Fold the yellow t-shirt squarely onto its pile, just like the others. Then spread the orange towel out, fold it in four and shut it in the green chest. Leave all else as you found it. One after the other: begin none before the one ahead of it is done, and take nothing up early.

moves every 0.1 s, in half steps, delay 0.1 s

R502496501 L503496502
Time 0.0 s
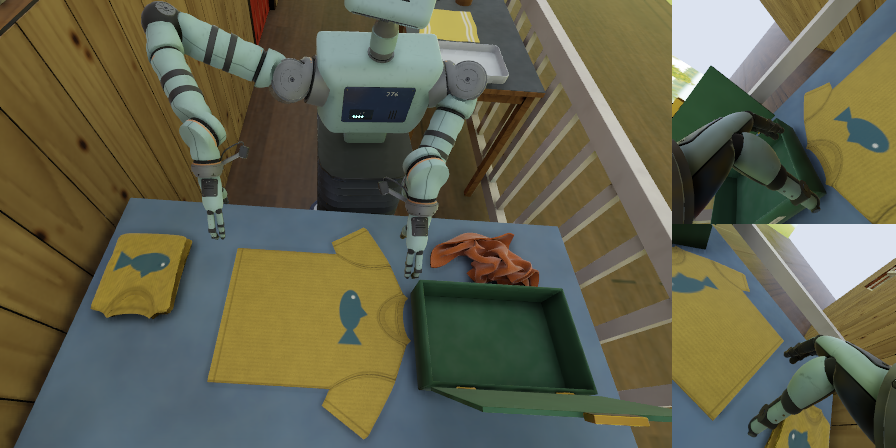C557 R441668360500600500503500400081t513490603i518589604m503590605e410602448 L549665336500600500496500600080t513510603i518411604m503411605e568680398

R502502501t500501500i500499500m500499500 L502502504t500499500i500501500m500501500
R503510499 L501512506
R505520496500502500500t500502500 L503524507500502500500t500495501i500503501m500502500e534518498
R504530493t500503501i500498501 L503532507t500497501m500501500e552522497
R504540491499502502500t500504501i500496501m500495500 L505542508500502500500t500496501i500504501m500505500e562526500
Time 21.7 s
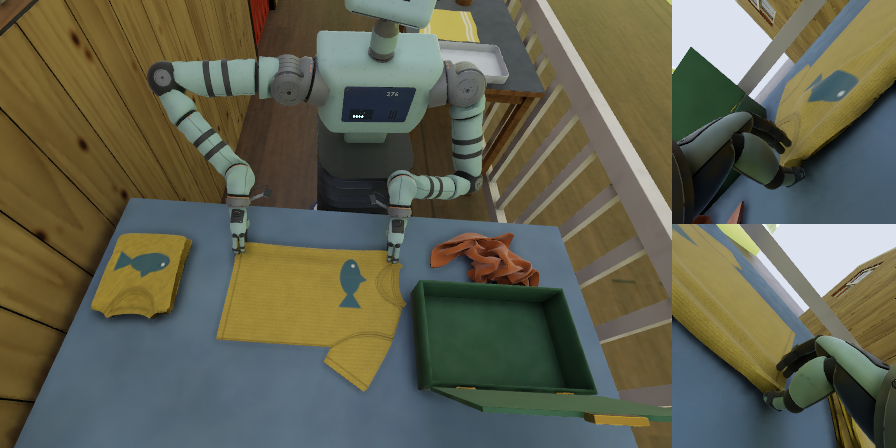C557 R444715368499596474494474404031t512518605i518561605m503561606e402633440 L551715362499597474506526596030t512482604i518439605m503439605e619703424

R501484506502498501500t500497500i500502500m500503500 L501486506t501503500i500497500m500497500
R503472507503498502500t500498500m500502500 L500474507503498499500i500498500
R506460506504500500500t500494500i500507500m500506500 L500462507504498500500t500507500i500494500m500493500
R506454506506500502500t500498500i500502500m500501500 L500454504507500500500t500503500i500498500m500498500e470504491
R504460498509500501500t500495500i500505500m500505500 L499460497509500501500t500505500i500495500m500496500
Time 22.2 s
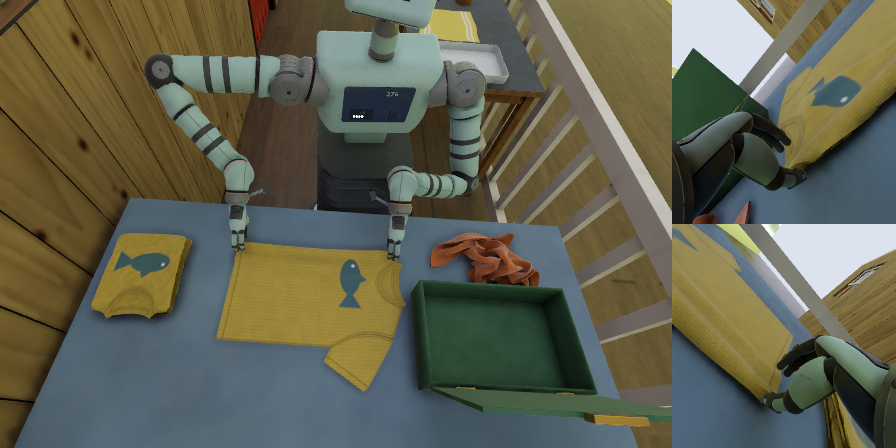C557 R444710368499597476495476403036t512515605i518564605m503564606e403626440 L551711363499597476505524597036t513485604i518436605m503436605e616704424

R501470484509500501500 L500470486509500501500
R499478464509500501500 L499480464508500498500
R498482444510500499500 L497484441508500498500
R499486428508500498500 L498488430509500501500e485472445
R498490422507500500500 L498490425509500501500e492466442
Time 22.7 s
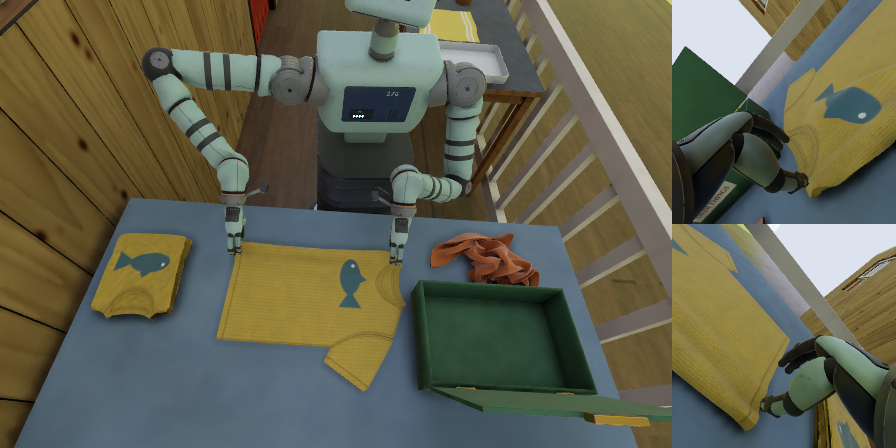C557 R444703361498599485495485401045t512511605i518568605m503569606e404624437 L550704355500599484505516599045t513489604i518432605m503432605e608702417

R499492428507500500500 L500492426507500500500e491464447
R501496436507500500500 L500496433506500499500e491466454
R500502441507500500500 L498502440504500500500e494468458
R499508442507500500500 L499508442506500502500e493468462
R499516442507500500500 L500516441507500500500e492468464
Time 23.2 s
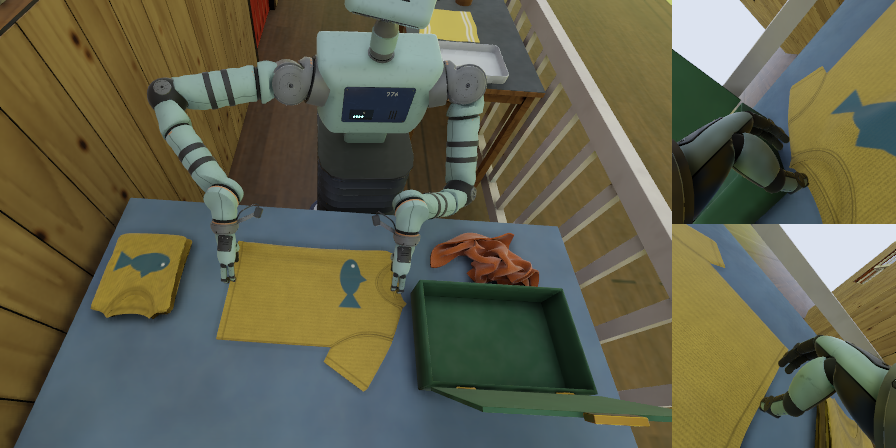C557 R444703341499600493495493400045t512511605i518568605m503569606e405636426 L549703336500600493505507600045t513489604i518432605m503432605e605693403

R499518442504500500500 L499520442504500500500e490468467
R498520451504500500500 L501522451504500500500e491474473
R499518461504500500500 L502520461504500500500
R500514471 L502516471
R501510479 L501510479500500500500
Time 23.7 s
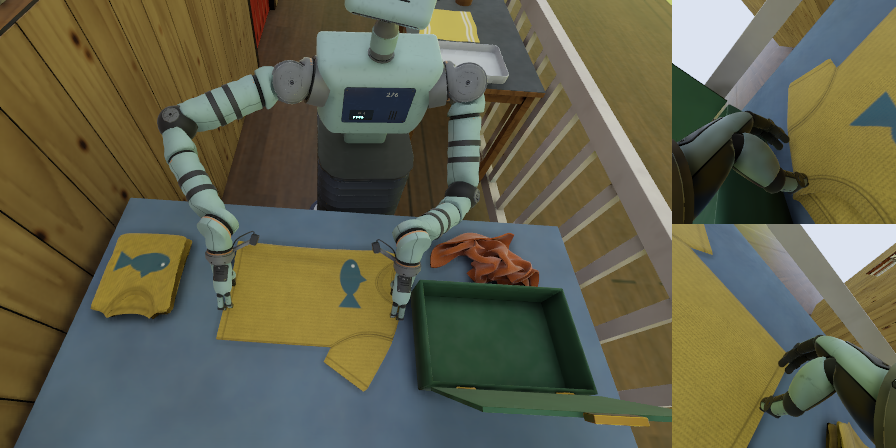C557 R443709327500600499496499400045t512511605i518568605m503569606e411646415 L549709321500600500505500600045t513489604i518432605m503432605e602685395

R503504492500502500500 L501504491
hold
R501496503
hold
hold
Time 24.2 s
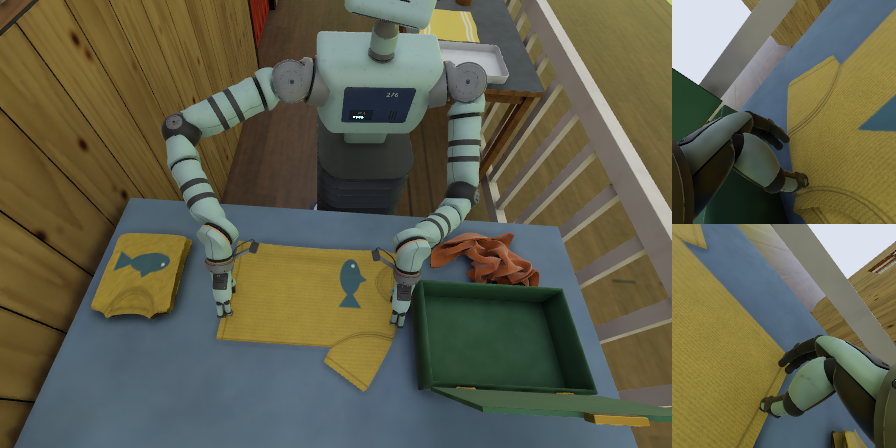C557 R443711324500600500495500400045t512511605i518568605m503569606e412648412 L549711318500600500505500600045t513489604i518432605m503432605e601684394

R500504500 L503504499
R501512498 L501512498
R501514498 L499514497
R501514498 L499514497
R500514500 L499514497
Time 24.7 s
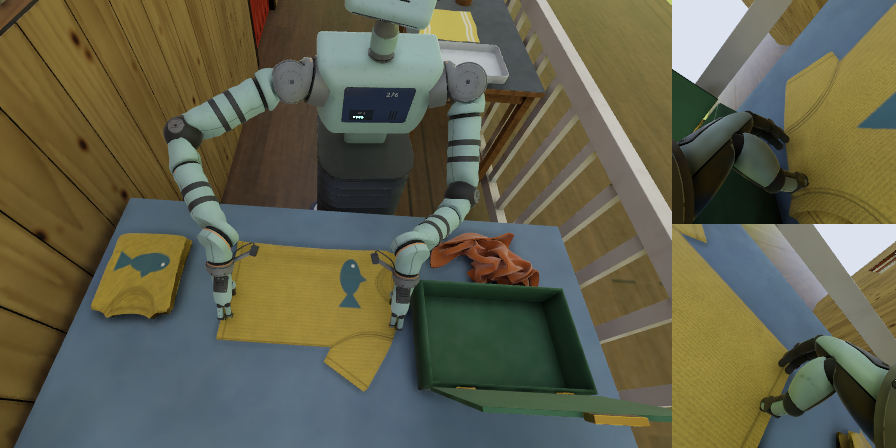C557 R442714323500600500495500400045t512511605i518568605m503569606e413650412 L549714317500600500505500600045t513489604i518432605m503432605e601684394

R500512500 L499514497
R503506499
hold
hold
R501494503
hold
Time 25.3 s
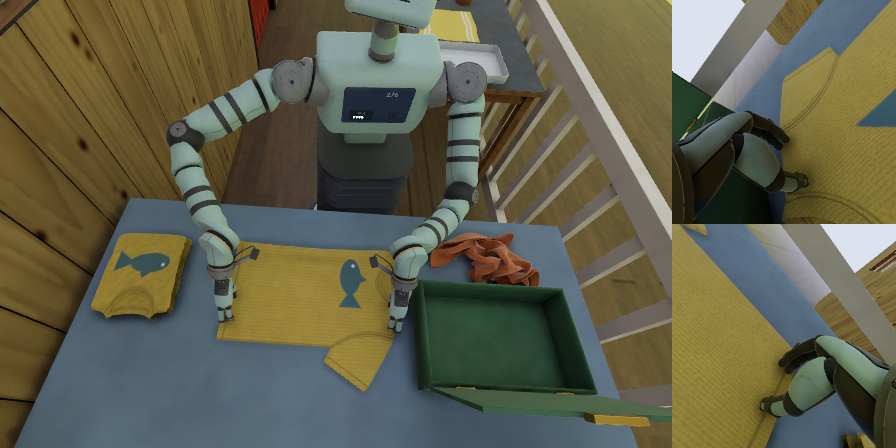C557 R442717323500600500495500400045t512511605i518568605m503569606e414652411 L548717316500600500505500600045t513489604i518432605m503432605e600684394

R501498503 L502500501
R502502501
R502502501
R502502504 L502498504
R502502504 L502500504
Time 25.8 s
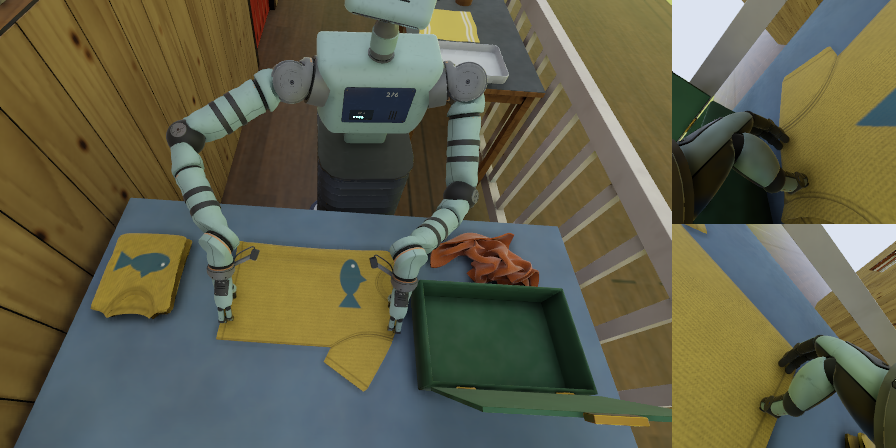C557 R442718322500600500495500400045t512511605i518568605m503569606e414653411 L548718316500600500505500600045t513489604i518432605m503432605e600684394

R502504501
Rt501499500
R502504504t501502500i500498500m501498500 L502500501t500498500i500502500m500502500
Rt501508500i500496500 L501500503t500493500i500504500
R503504507t502516498i500491499m500495499 L501500506t501485498i500509499m500504499
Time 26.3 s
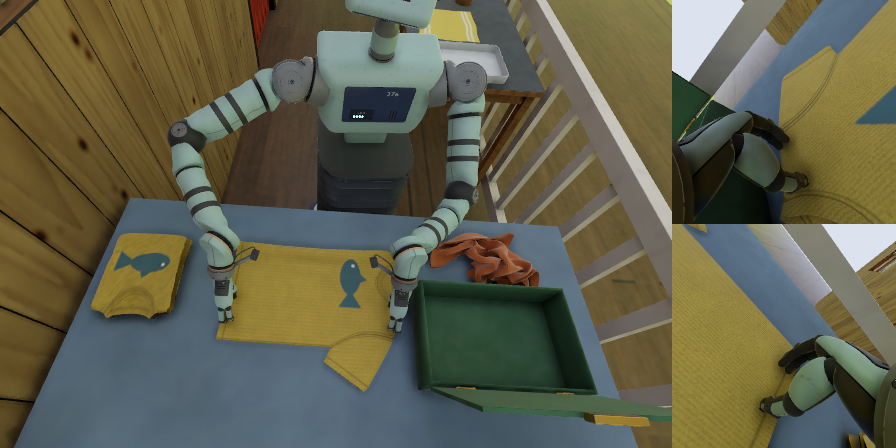C557 R442718322500600499495499400045t512510605i518568605m503568605e414653411 L548718317500600500505500600044t513489604i518432605m503432605e600684394

R502504508t503529493i499482497m500491498 L501500506t502473493i500517497m500509498
R500504507t505540484i499474492m500485496 L501500506t504464485i499524493m501514496
R501502506t503530487i499479493m500487497 L501500506t503473489i499519494
R502500508t501512496i500489497m500491499 L501500506t501490497i500509498m500508499
R502500508t500502500i500494499m500498501 L503498507t500500502i500504500m500502501
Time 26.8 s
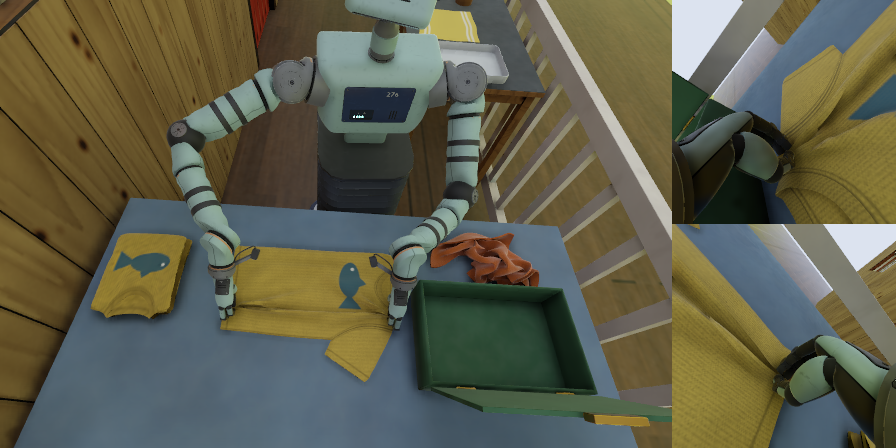C557 R442719323500600500495500400002t515539598i517552603m504554602e414653412 L548719318500600500505500600001t515461598i517449602m504445602e600685395

R500502507t499499501i500495499m500499501 L503498507t499502502i500503500m500500501
R500502507t499495502i500498500m500501501 L501500506t499506503i500501500m500499501
R502504508t498490504i500501502m500502502 L501502506t499511504i500497501m500498502
R502504508t498486504i501504502m500503502 L501502506t499514504i501495502m500498502
R502504508t499490504i501503502m500500502 L503502507t499510503i500497502
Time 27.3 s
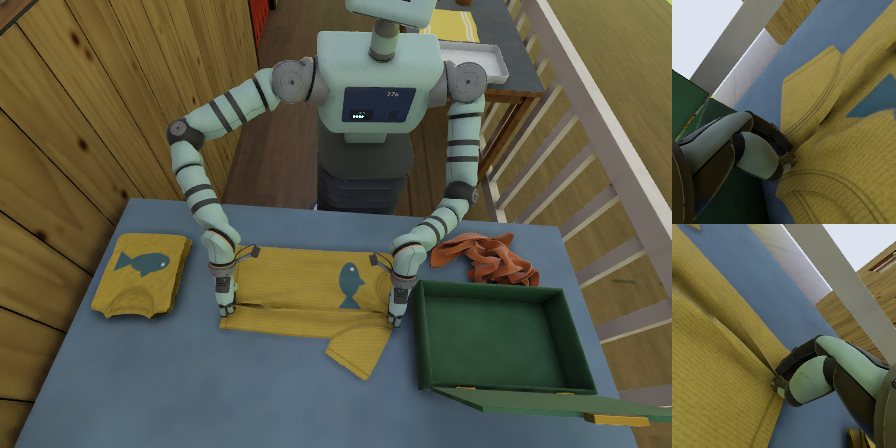C557 R442719325500600499495499400004t514536600i517551603m503553603e413653413 L548719319500600500505500600003t514464600i517449603m504446603e601686396

R502506508t500499501i501501500m500500501 L503504507t500501501
Rt501510498i500495499m500497499 L501504506t501490498i500504499m500502499
R501506506t502521492i499487495m500493497 L501504506t502477491i500513495m500507497
R502504508t504529485i499481492m500490496 L501504506t504467482i499521490m500512495
R502504508t504529482i499480490m501490495 L503502507t504472483i499519491m500511496
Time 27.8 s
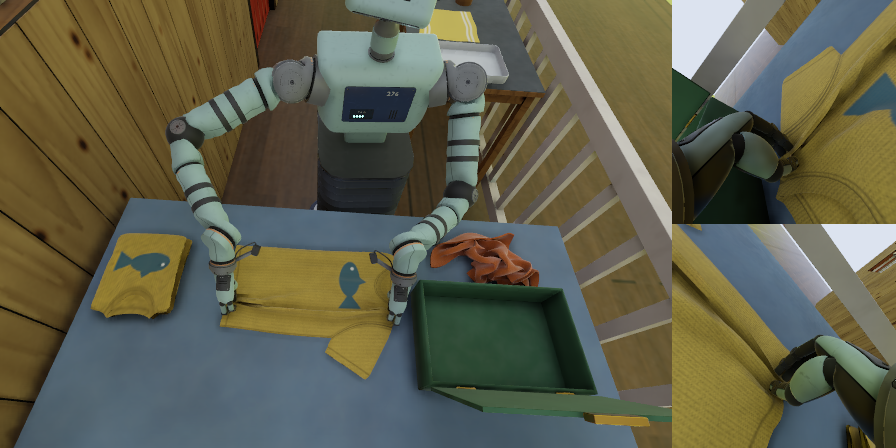C557 R442719326500600499495499400004t513535602i517550604m503552604e413652413 L548719320500600499505501600003t514464602i518450604m504447604e601687396

R502504508i499479490m501491496 L502502508
R502504508t505528482m501490496 L500500507t503473482m500509496
R500504507i498479490 L503500507t503472482i496520490m500509496
R500504507t504528482m500489496 L503502507i497521490m501510496
R502504508i498478489
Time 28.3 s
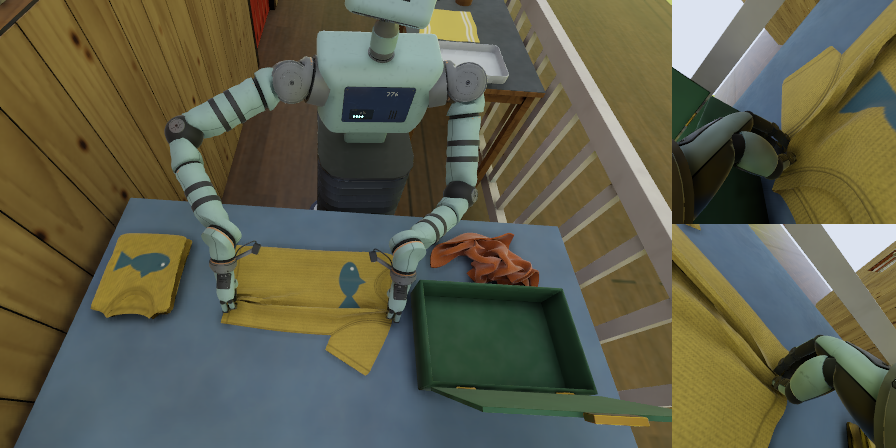C557 R442719327500600499495499400000t514537601i519549604m504550604e412652414 L548719321500600499505501600000t514462601i519450604m503450603e602687397

Rt504529481 Lt504472482i497522490
Ri498477489m500489495 L502502504i497522489
R500504504 Lt504471481m500510495
Li498523489
Rt505530481i499477488 Lm500511495
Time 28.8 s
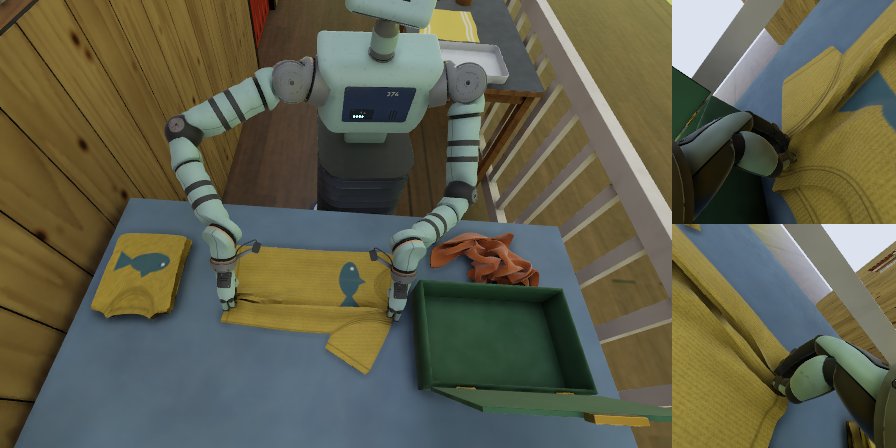C557 R443719328500600499495499400000t513537602i517549604m505549604e412652415 L549719322500600499505501600000t514462602i519450604m504451604e602688398

Rm499489495
hold
hold
R501498503t505531480i499476488m501488495 L503496502t504470480i498523488
R498490503 L505488503503500499500
R498478503502500501500 L504478505
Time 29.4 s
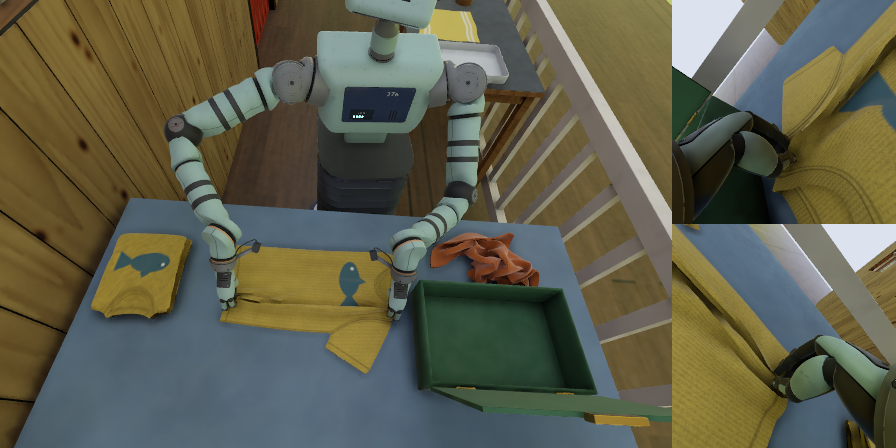C557 R442718328500600500495500400000t513537602i517549605m503548604e412652415 L549718322500600500505500600000t514462602i518450604m504451604e602688398

R501466506t505532479i499475487m501488494 L505466508
R501456510 L504458512
R501452513 L503454514
R502452516 L502452516
R504454519 L503454518
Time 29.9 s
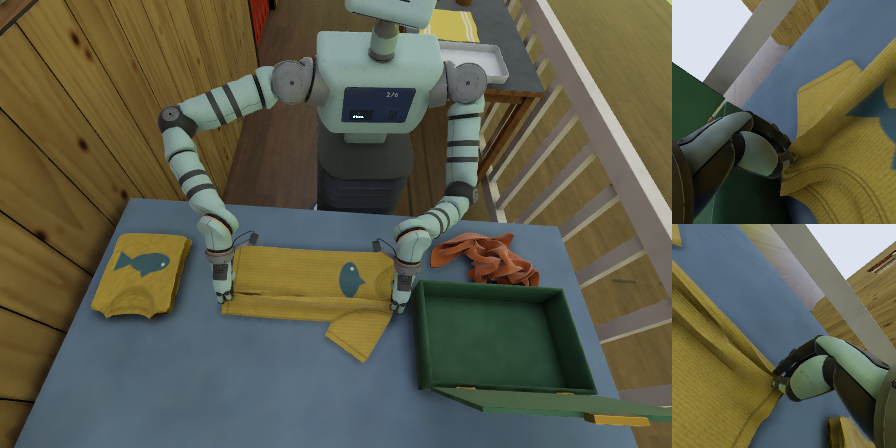C557 R442709330499600500495500400000t513537602i518549605m502548604e410646416 L549708324500600500505500600000t514462602i518450604m504451604e602687397

R503454521 L503454521
R502454523 L502456523e498494496
R503456525 L503456525e506488490
R503456528 L503456528e512486489
R504456531 L504458531e504492493
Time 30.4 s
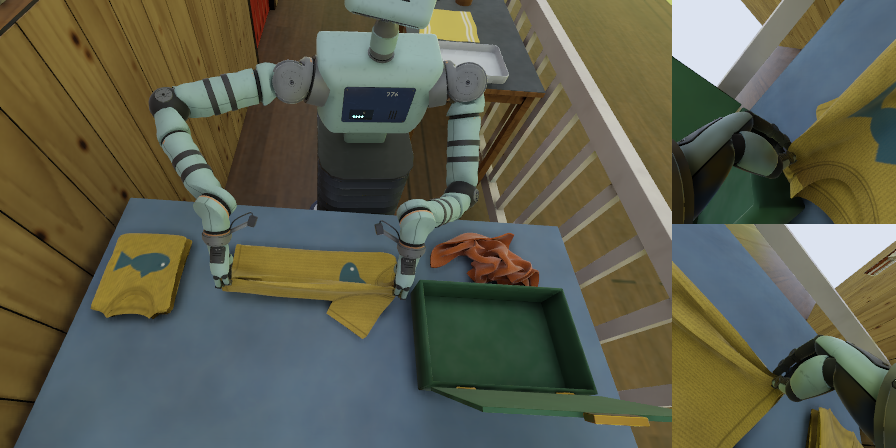C557 R442697336499600500495500400000t513537602i518549605m502548604e407637421 L549697330500600500505500600000t514462602i518450604m504451604e602686396

R503458533 L504460531
R503462535 L504462534
R503464535 L503464535e497498498
R503468535 L502468537e507492493
R504472538 L504474538e504496498
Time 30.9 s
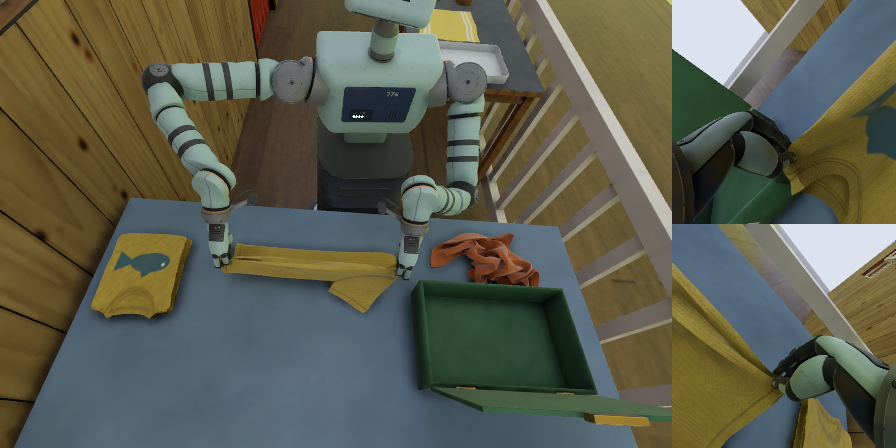C557 R443687344499600500495500400000t513537602i518549605m502548604e405626428 L550687339500600500505500600000t514462602i518450604m504451604e602686396

R505476541 L504478538e504498498
R505480541 L503478540e510494495
R503480543 L505480541e518488490
R503480543 L503480543e526480488
R504482545 L504482545e535470482
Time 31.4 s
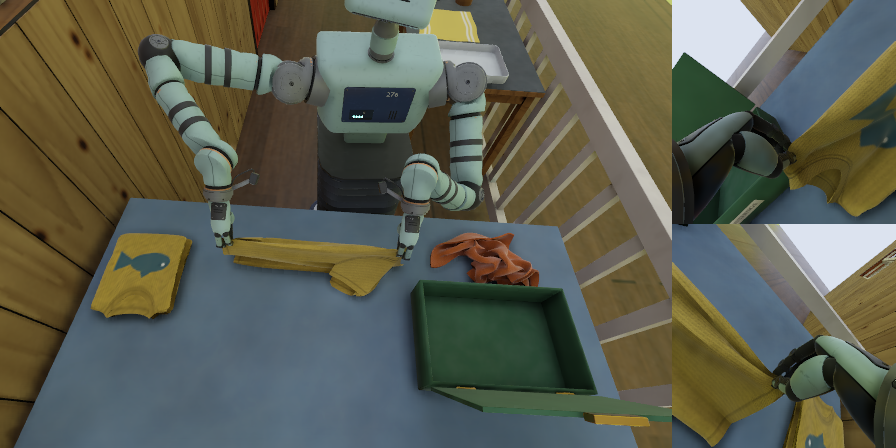C557 R444682355499600500495500400000t513537602i518549605m502548604e406614437 L550682349500600500505500600000t514462602i518450604m504451604e605685395

R503484547 L503484547e547454475
R505486548 L504486550e553440470
R505488548 L505488551e550432470
R502490544 L505490544e541436477
R501492539 L504492538e531442482
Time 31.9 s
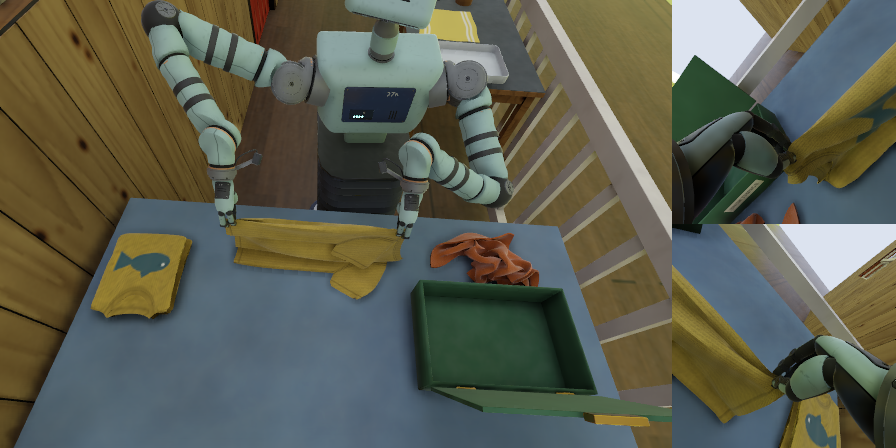C557 R444679368499600500495500400000t513537602i518549605m502548604e411601447 L551679362500600500505500600000t514462602i518450604m504451604e617671389

R502494530 L504494531e520456487
R502496523 L502496523e513470491
R503498514 L501498513
hold
hold
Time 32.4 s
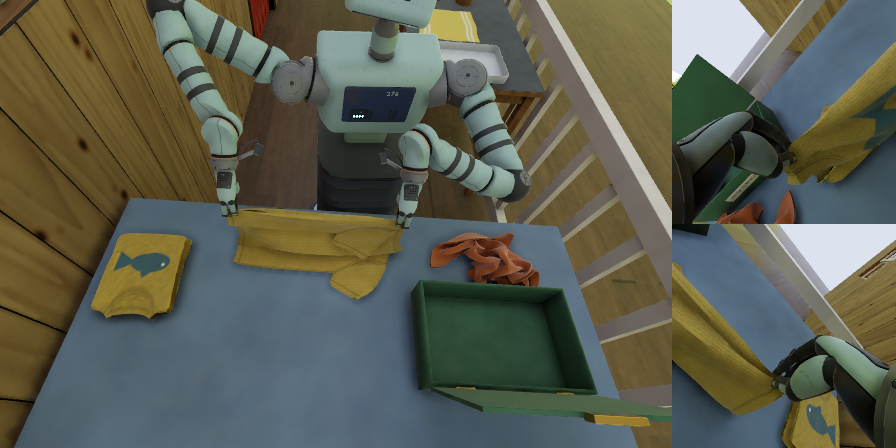C557 R445678374499600500495500400000t513537602i518549605m502548604e414595452 L551678368500600500505500600000t514462602i518450604m504451604e622660385

hold
hold
hold
R501496503
hold
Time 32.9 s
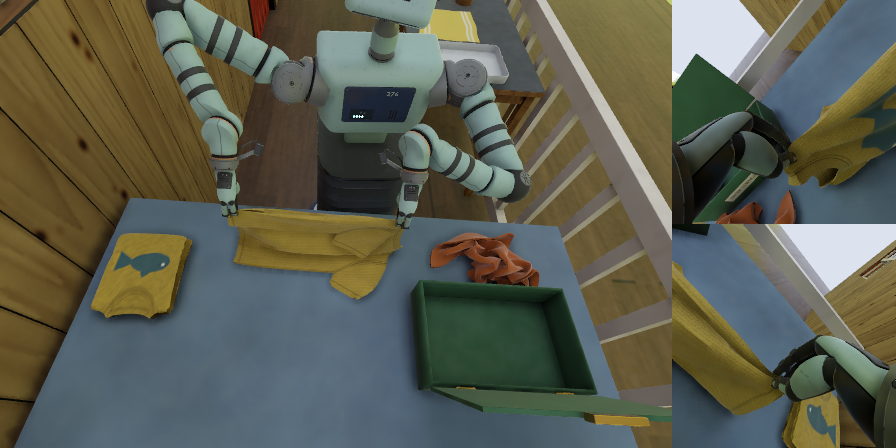C557 R444678374500600500495500400000t513537602i518549605m502548604e414595452 L551678368500600501505499600000t514462602i518450604m504451604e622660385

hold
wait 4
R502502501 L502502501
R501508498 L502508501e502508504
R502514497 L501516498e506512506
R502520494500500500500 L502520494e503520509
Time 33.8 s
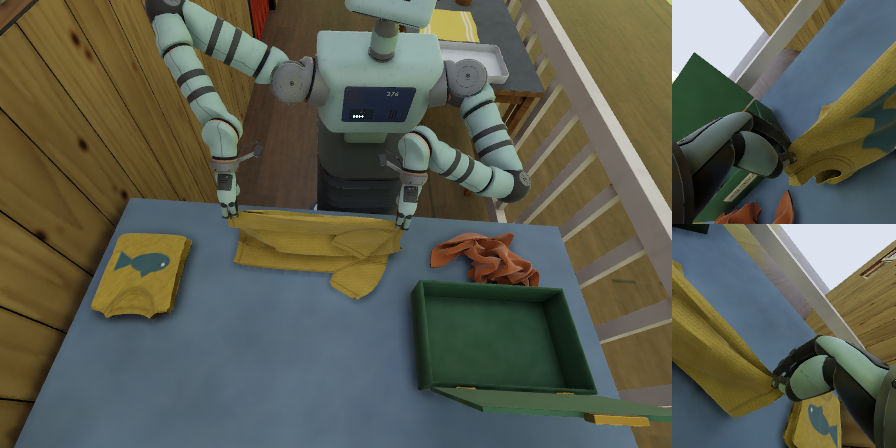C557 R444680373500600500495500400000t513537602i518549605m502548604e413596451 L551680367500600501505499600000t514462602i518450604m504451604e623661386

R500522488 L502522489e505520510
R499522483 L501524484499500502500e506516509
R500520478500500500500 L500522478
R500518474 L501518472
R501518469 L501516469
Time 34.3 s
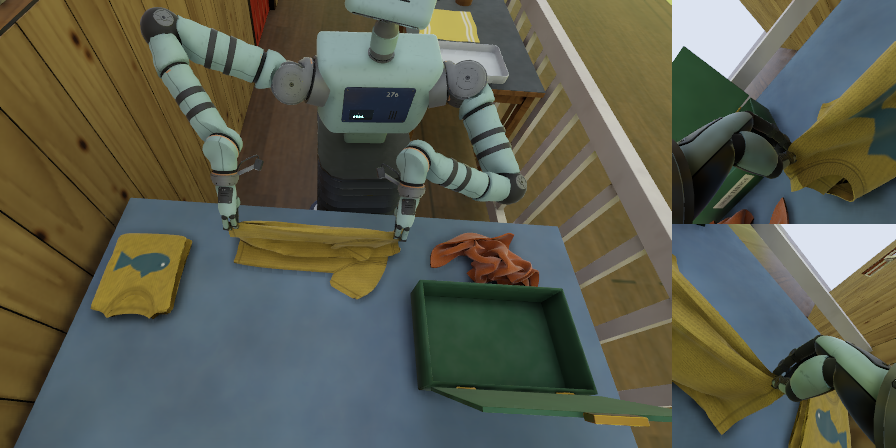C557 R444687368500600501495501400000t513537602i518549605m502548604e409604445 L551687362500600500505500600000t514462602i518450604m504451604e624666388

R502518468 L501518469
R501516469 L501518469
R500518471 L500520471
R500520474500500500500 L499522476500500500500
R501524477502500501500 L500522478502500501500e490524512
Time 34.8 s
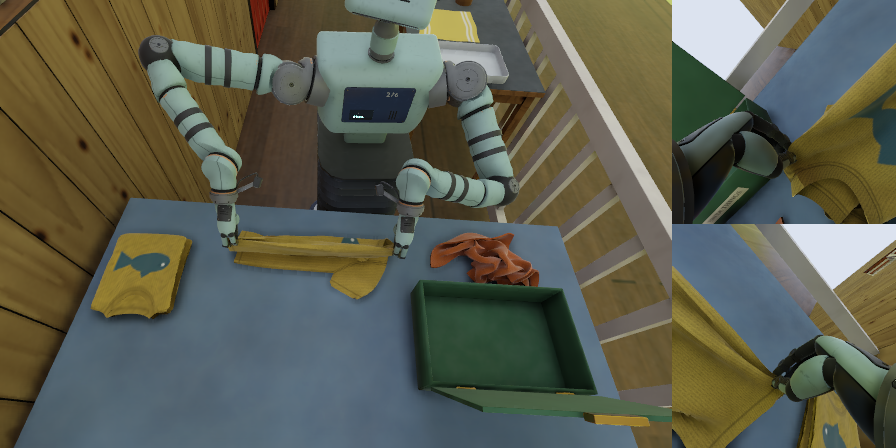C557 R444693359500600501495501400000t513537602i518549605m502548604e406615437 L551693353500600501505499600000t514462602i518450604m504451604e622671391

R500524478503500499500 L501524477503500499500e488524511
R500524478504500500500 L501526477504500500500
R500526478504500500500 L501526479504500500500
R501526477504500500500 L502526478504500500500
R501522477504500500500 L501524477504500500500
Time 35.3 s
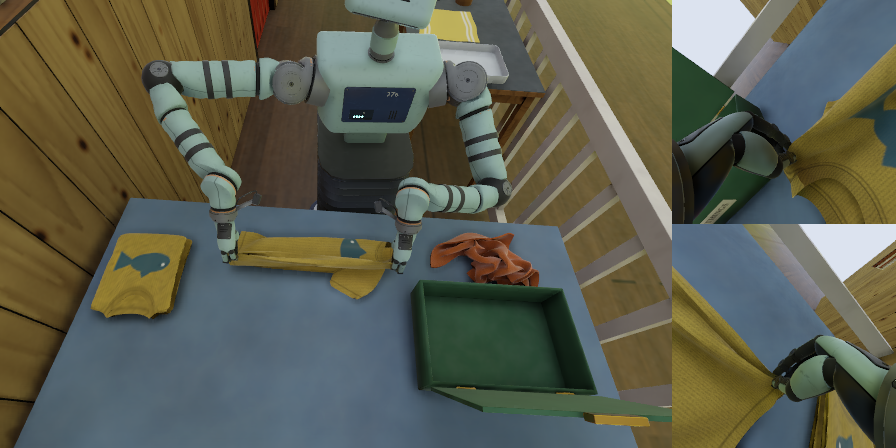C557 R443701352500600505495505400000t513537603i518549605m502548604e405626431 L550701347500600505505495600000t514462602i518450604m504451604e620676392

R502520475504500500500 L499522476504500500500
R500520474506500499500 L500520474504500500500
R498520473507500500500 L501520472507500500500
R500518471506500502500 L500518471507500500500
R501518469504500500500 L500518471504500500500
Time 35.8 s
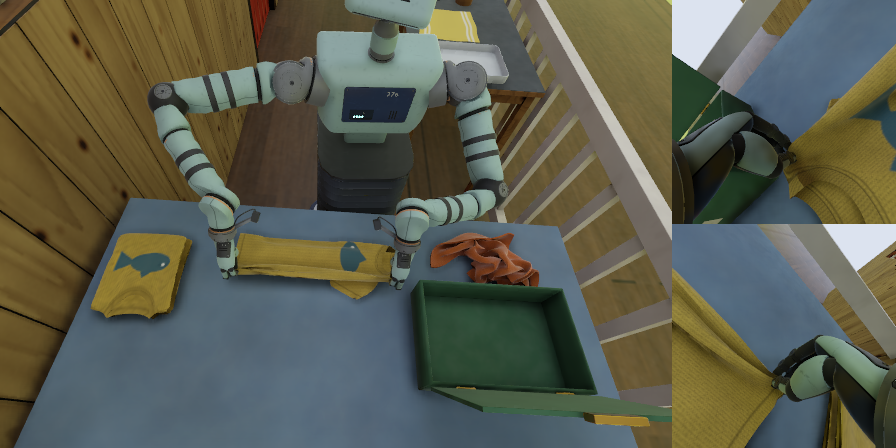C557 R443708345501599512495512401000t513537603i518549605m502547604e406635423 L550708339500599511505489599000t514462602i518450604m504451604e617676392

R502516471504500500500 L500516471504500500500
R501516472507500500500 L501516469506500499500
R498514473507500500500 L501514469507500500500
R500512474504500500500 L501512469506500502500
R501510477504500500500 L501510472504500500500
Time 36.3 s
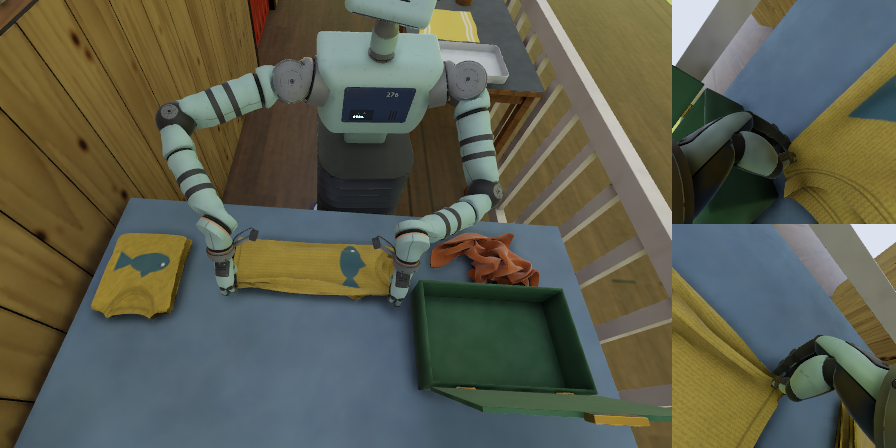C557 R442713336501598518495518402000t513537603i518549605m502547604e410643415 L549713330501598518505482598000t514462602i518450604m504451604e612674389

R500508481 L501508477503500499500
R500504486502500501500 L501504484502498501500
R501500491502500501500 L502502489502498501500
R502498497 L500500496
hold
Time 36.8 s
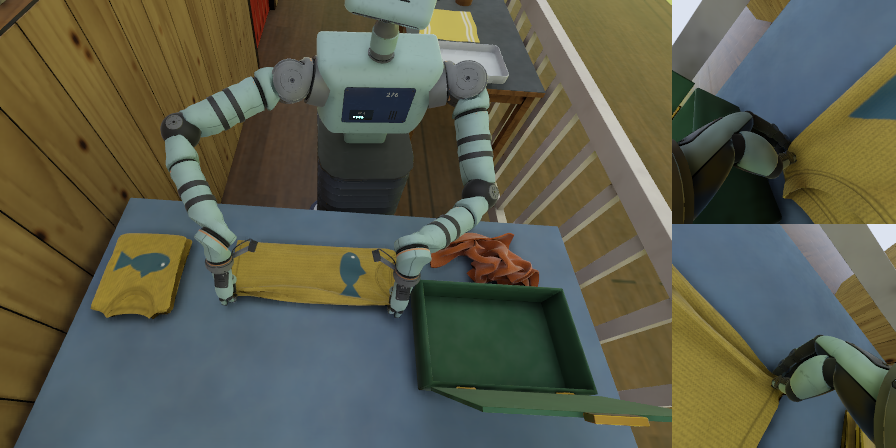C557 R442716332501598521495521402000t513537603i518549605m502547604e413646411 L549715325500598521505479598000t514462602i518450604m504451604e608673387

hold
hold
R502496501t505532480 L502496501t504472483i498522490m500510496
R501496498t503521489i499482493m502493497 L503496499t503475485i498520491m500508496
R501496498t501503498i500494498m501500499 L501496498t502482491i499515494m500506498
R501496498t500492502i501501500m501502501 L501496498t499498499i499506498m500501500
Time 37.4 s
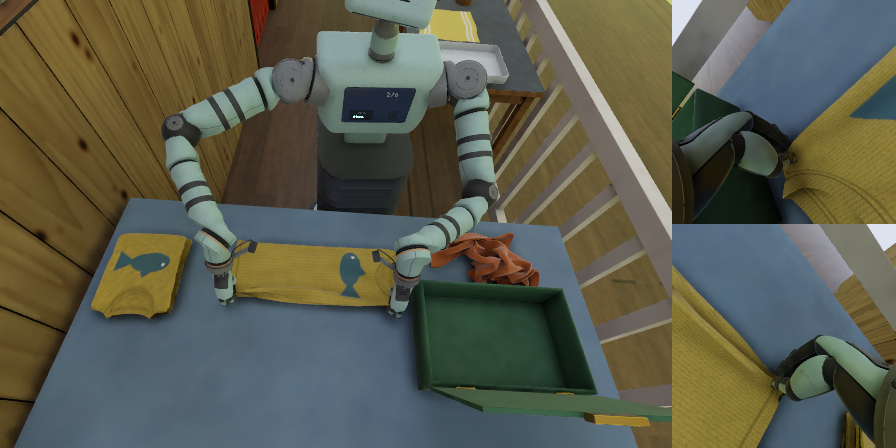C557 R442716331501598521495521402000t513537603i516549605m503547605e413647410 L549715324500598521505479598000t515462602i519451605m504452604e607672387

R501496498t500487502i502505500m500506501 L501496498t498511502i498497500m500496501
R501494498t500490502i501504501m500504501 L503496499498502499500i498498500m500497501
R501494498500502500500t500490500i500507500m500507500 L503496499t498516502i499492501m499492501
R503496499t500498500i500501500m500502500 L501496498500500500500t499507501i500497501m500497500
R503496499t500495500i500506500m500506500 Lt500508500i500493500m500494500
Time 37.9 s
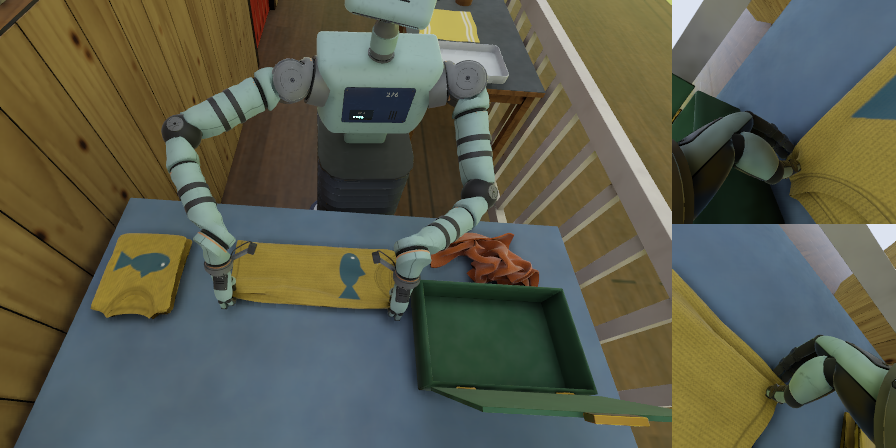C557 R442715330501598521494521402017t513524605i518554605m503554605e414647410 L549715323501598520505480598016t513475604i518446605m504446605e607672386

R501494498t500499500i500502500m500502500 L502496501t500501500i500498500m500498500
R501494498t500494500i500506500m500506500 L503496499t500505500i500494500m500494500
R501496498 L501496498
Ri500504500
R502496501
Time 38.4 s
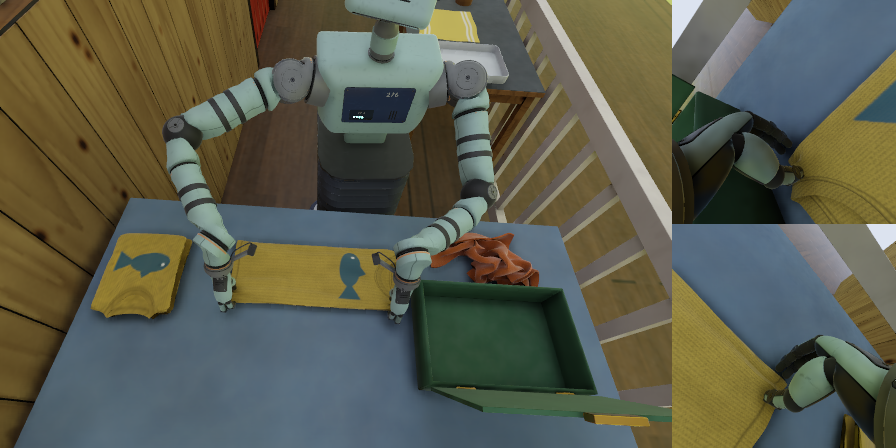C557 R442715329501598521495521402029t513519605i518560605m503560605e414647409 L549715322501598521505479598028t512481604i518440605m504440605e606672386

hold
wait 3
R502484501497498501500t500498500i500502500m500502500 L502484501498502499500t500503500i500498500m500498500
R503470502496496500500 L502470501496504500500
R503456502493494500500t500494500i500505500m500506500 L499458502493506500500t500506500i500494500m500494500
R506448502491492499500t500498500i500501500m500502500 L498450503493508500500t500502500i500498500m500498500
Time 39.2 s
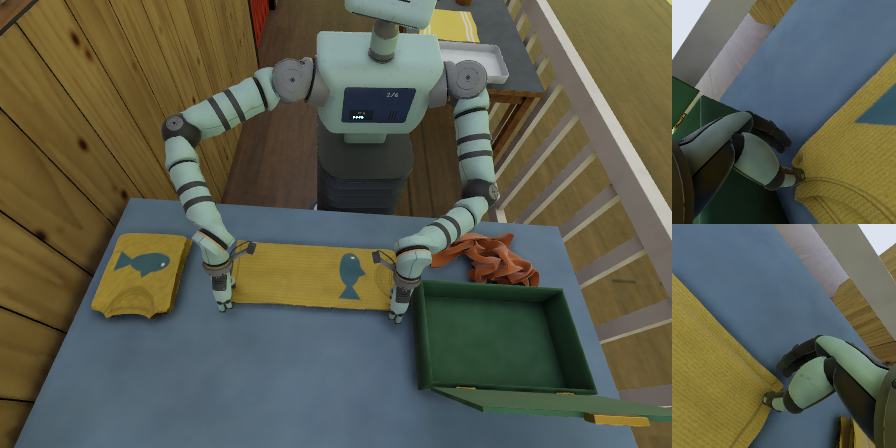C557 R442712329501598519496519402033t513517605i518562605m503562605e413646410 L549712322502598519507481598033t512483604i518438605m504438605e606671386

R511454502491484499500t500494500i500505500m500505500 L492454505492514502500t501506500i500494500m500495500
R515466503488476500500t500498500i500502500m500501500e495484504 L486466507489520502500t501502500i500498500m500499500
R522478502488472500500t500496500i500504500m500504500 L482480512492522502500t500504500i500496500m500496500
R526486505493470500500t500499500i500502500m500501500 L479488518493522503500t500502500i500499500m500498500
R530492505494470498500t500498500i500502500m500502500 L477492521493522503500t500502500i500498500m500498500
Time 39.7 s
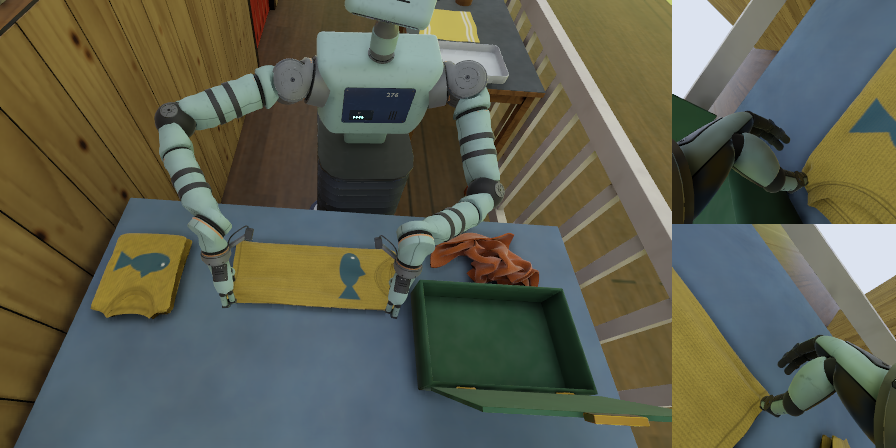C557 R445703329499600510513510401043t512511605i518567605m503567605e411641413 L545703323503599511521489597043t513489604i518433606m504433605e609669385

R533494504495470497500 L475494524494522501500m500499500
R534494506497470498500 L473494528496522502500
R534494506496468500500t500499500i500501500m500501500 L472494529496522502500t500501500m500499500
R536494507497468498500 L472494529496520502500
R538494508497470498500 L471496531496520502500
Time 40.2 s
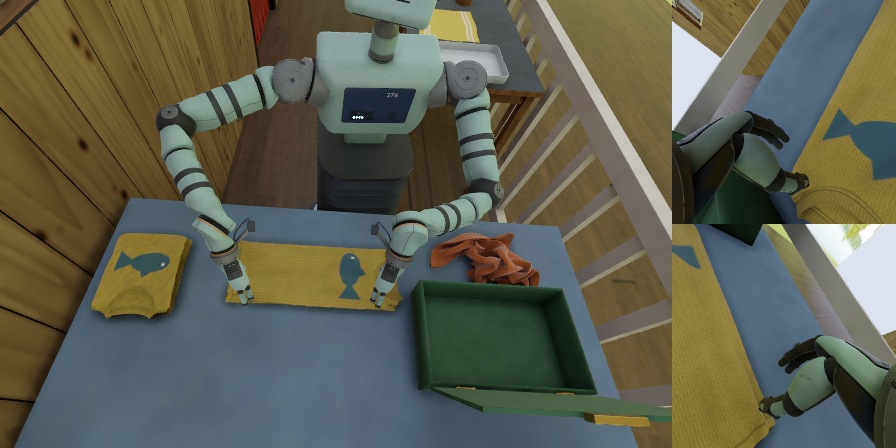C557 R453702329498600505539506408047t512510605i518569605m503569605e411642412 L539702328503600505539494592046t513490604i518431606m503431605e609671386

R539494506497470498500 L469496533499522502500
R540494504497468498500 L468494534499522502500
R540494504497468498500 L468494534498522503500
R541496507498470499500 L468496534498522503500
R542496505499470497500 L467496533499520502500
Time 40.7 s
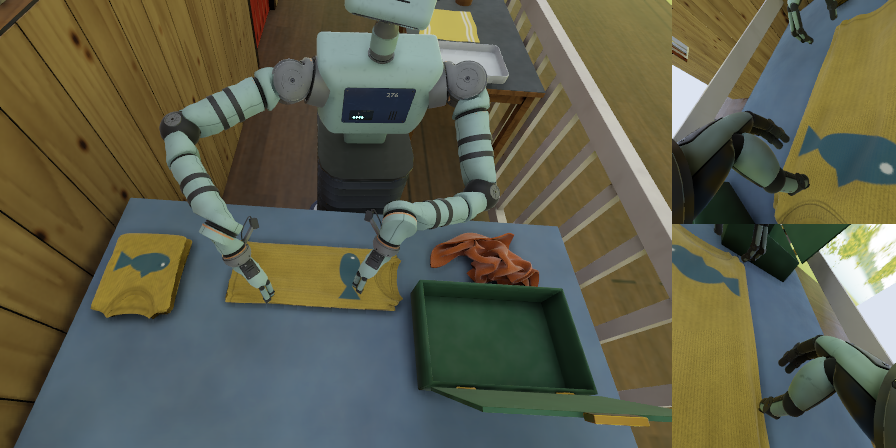C557 R464701330499600501567502426048t512509605i518569605m503569605e413645409 L529701338502600502559497581047t513491604i518431606m503430605e608672387

R542496505499468497500 L466496535499522502500
R542496505498468499500 L466496535499522502500
R544494505498470499500 L466496535499522502500
R544494505500470500500 L465496537499524502500
R544496505500468500500 L465498537500524500500
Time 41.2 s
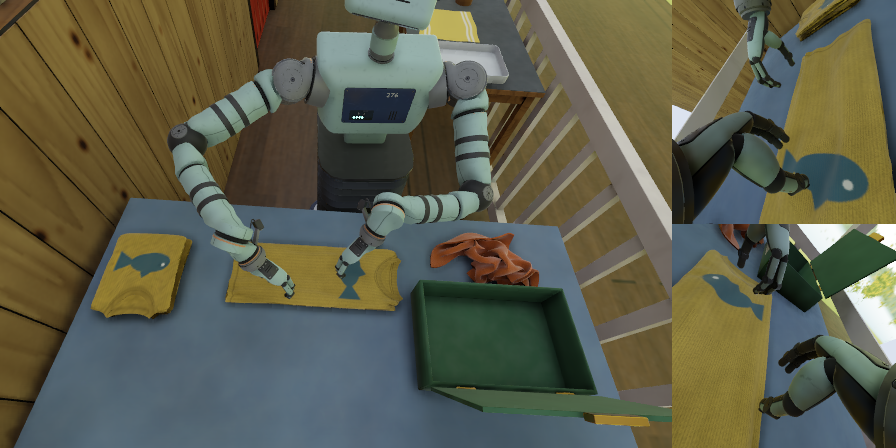C557 R475701331500600500586500449048t512509605i518569605m503569605e418650404 L519701347501600500575499567047t513491604i518431606m503430605e604673387

R546498503500468500500 L462498537500524500500
R547502504500470500500 L461502539499524502500
R547516504500470500500 L458516540502524501500
R548528503500470500500 L458530540502524501500
R544532502500476500500 L462534537500522500500
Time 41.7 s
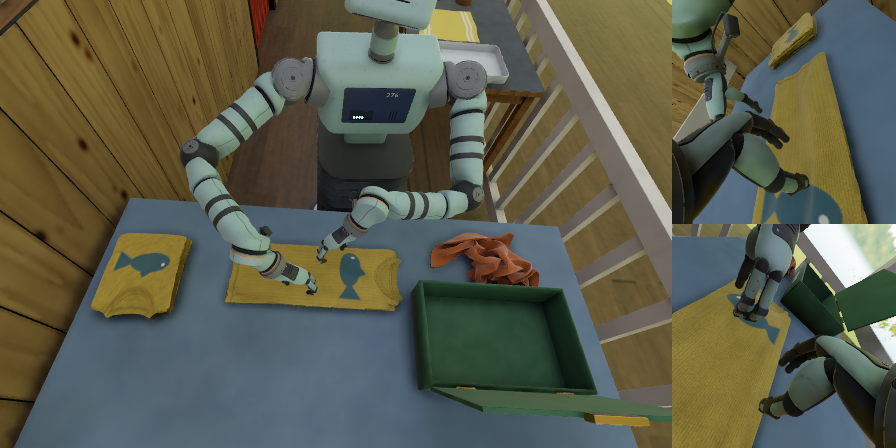C557 R488703331500600500597500477048t512509605i518569605m503569605e426655396 L507703357501600500588499548047t513491604i518431606m503430605e597674387

R537530502498480499500 L468532532500518500500
R528524504498486499500 L476524523499514502500
R521516504500490500500 L485514516499510502500
R512506503 L494506510
hold
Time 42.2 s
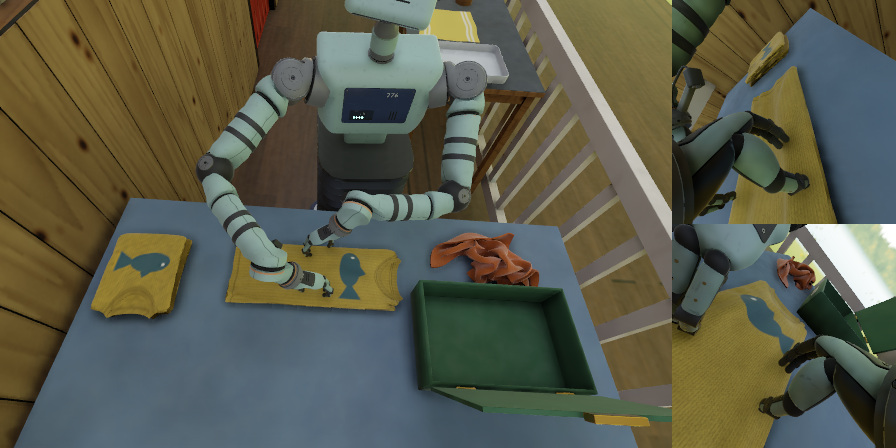C557 R497711332501600500600499494048t512509605i518569605m503569605e434661391 L499711364500600500594500533047t513491604i518431606m503430605e591678389

hold
hold
R500502500499500502500 L502502501
R500508500 L502508501
R502512501 L502510501
R500512500 L502510501
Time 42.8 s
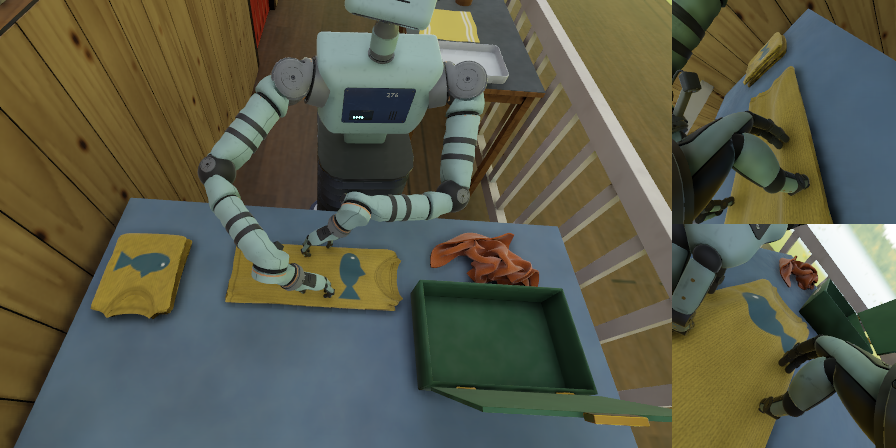C557 R497713331500600500600500495048t512509605i518569605m503569605e435661391 L499713364500600500594500533047t513491604i518431606m503430605e591679390

R500510500 L502510501
R502508501 L500508500502500501500
R502504501 L502504501
hold
hold
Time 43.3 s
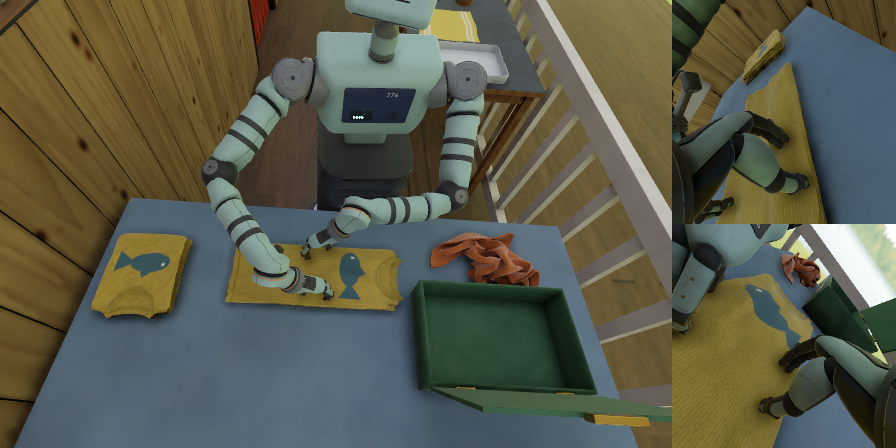C557 R497716331500600500600500495048t512509605i518569605m503569605e436663391 L498716364500600501594500533047t513491604i518431606m503430605e591680391

L502496501
hold
R501500503 L502500501
R501502503
L502500504
R503500502 L502500504
R503502502 L502500501
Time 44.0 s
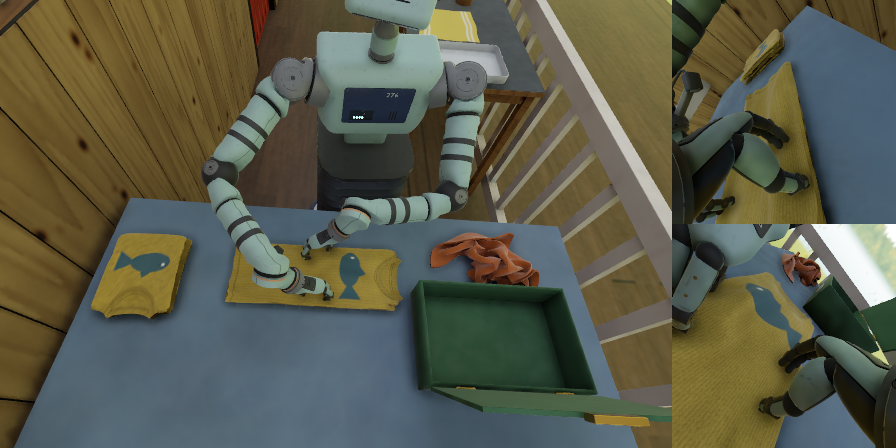C557 R497717331500600500600500495048t512509605i518569605m503569605e436664391 L499717364500600501594500533047t513491604i518431606m503430605e591680391

R501504503 L502500501
R501504503 L501500503
hold
Rm500501500 L502500501
R502502501m501500500 L502502501t500499500
